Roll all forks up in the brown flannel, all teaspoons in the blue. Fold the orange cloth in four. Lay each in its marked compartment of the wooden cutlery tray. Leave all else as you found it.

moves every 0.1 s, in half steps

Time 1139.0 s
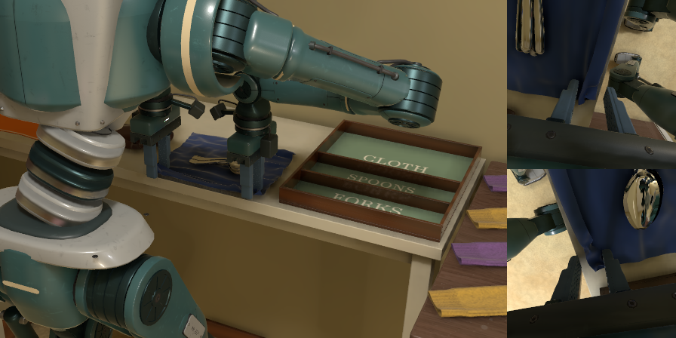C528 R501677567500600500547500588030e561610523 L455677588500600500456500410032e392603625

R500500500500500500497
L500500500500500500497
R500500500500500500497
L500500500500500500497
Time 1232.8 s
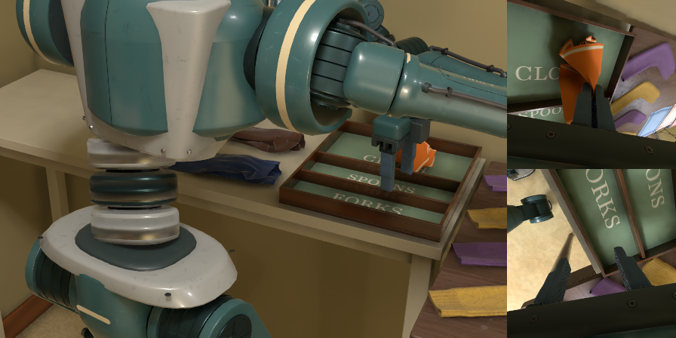C528 R563654539503600504561495579060e599599472 L580651602546586478577448462003e483594595

L472522515
L473522513
L477520510498502499500
L484516508
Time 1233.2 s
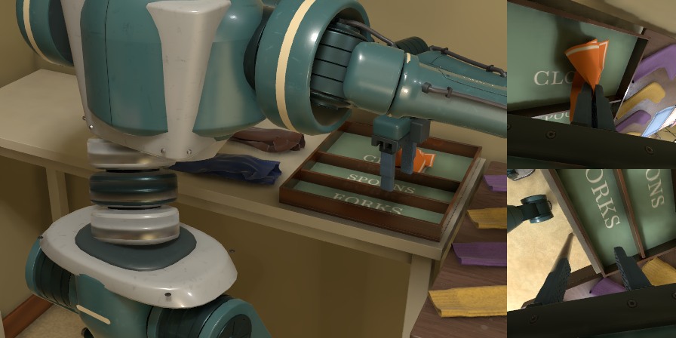C528 R563654539503600504561495579060e599599472 L575656604547585477576447462003e476596600

L489508506
L495504502
hold
hold
hold
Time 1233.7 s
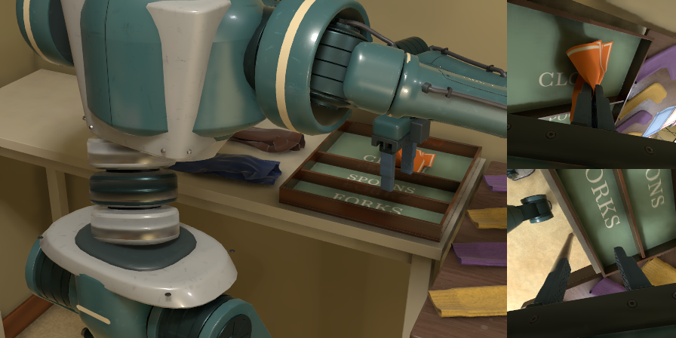C528 R563654539503600504561495579060e599599472 L573657605547585476576447462003e475597601

hold
hold
L500492500502500501500
L503484499503500503500
L504474500504498506500
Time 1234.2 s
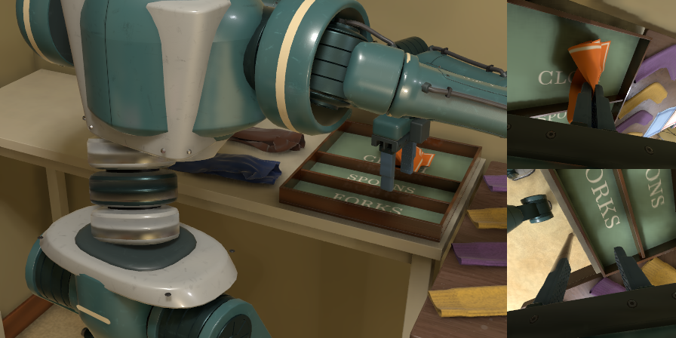C528 R563654539503600504561495579060e599599472 L574655605546586478577449462003e476596601

L505464498503500508500
L505460498504500510500
L505460498506500511500
L503466499506500511500
